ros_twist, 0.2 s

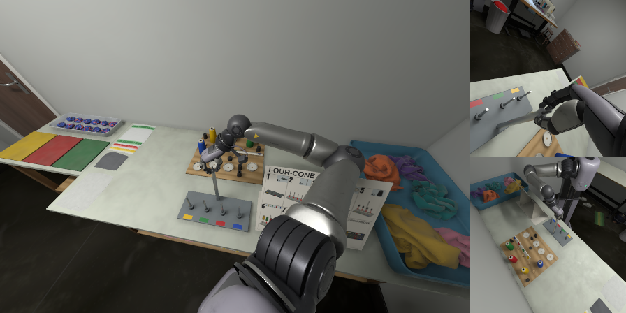R 402 -244 253, 0 0 -100, 59 81 0, 13, tips 13 25 104, 20 50 105, 5 51 105, -8 36 47. Base. Head -45 49. Camera 104 -59 717, 46 -47 -75, -71 -70 0

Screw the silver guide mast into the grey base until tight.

twist: {linear: {x: 0.002, y: 0.000, z: -0.001}, angular: {x: 0.00, y: 0.00, z: 0.00}}
gripper: {position: 0.014}
thumb: {thumb_x: -0.003, thumb_y: -0.066, thumb_z: 0.018}
index: {index_x: 0.007, index_y: 0.034, index_z: 0.009}
middle: {middle_x: 0.000, middle_y: 0.031, middle_z: 0.009}
ring: {ring_x: 0.000, ring_y: 0.000, ring_z: 0.000}
cmd_vel: {linear: {x: 0.000, y: 0.000}, angular: {z: 0.00}}
head: {pan: 0.00, tilt: 0.00}
